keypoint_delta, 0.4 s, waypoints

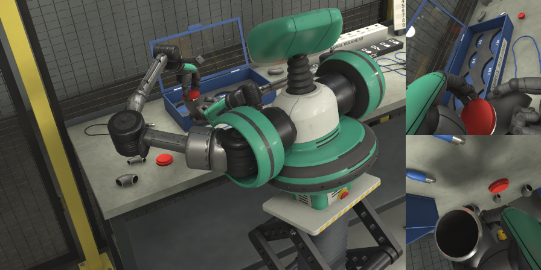R -109 833 1457, -69 -2 73, -52 71 -47, 46, tips 22 22 124, 26 83 125, 6 83 126, -10 43 55, -22 42 50. L -129 771 1444, -3 100 2, -38 0 -92, 52, tips 16 -14 124, 23 -81 125, 5 -82 125, -10 -43 56, -22 -42 50. Base. Camera 977, -6 55 84, 99 11 0

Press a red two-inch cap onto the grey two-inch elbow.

R500498500492511492508490506t496532489i496477497m500479494r500500500l500500500 L500506499506501514495501487t502466492i498518497m501515497r500500500l501501500
